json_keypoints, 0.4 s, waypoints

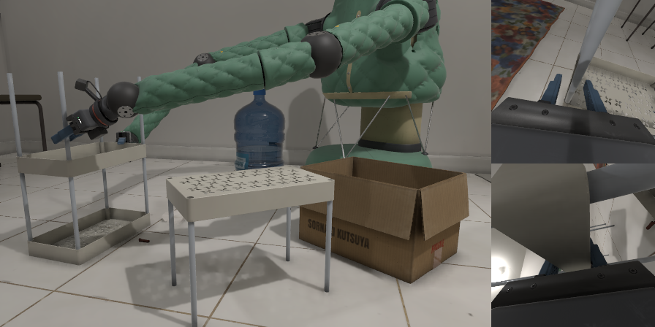R 994 -197 273, 28 96 0, 1 0 -100, 46. L 1177 50 355, 66 -60 -46, -67 -74 0, 42. Camera 1219 1093 461, -48 -86 -19, -87 49 -1
{"right": {"points": [959.6, -311.7, 273.0, 993.6, -196.6, 305.8, 994.0, -196.8, 239.9]}, "left": {"points": [1098.1, 121.8, 410.3, 1155.9, 26.9, 355.1, 1197.9, 73.1, 355.0]}}

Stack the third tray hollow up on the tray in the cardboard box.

{"right": {"points": [949.2, -300.4, 287.9, 981.5, -184.2, 313.0, 984.5, -186.4, 257.3]}, "left": {"points": [1005.3, 255.2, 420.5, 1054.7, 148.2, 378.8, 1099.0, 198.8, 360.0]}}
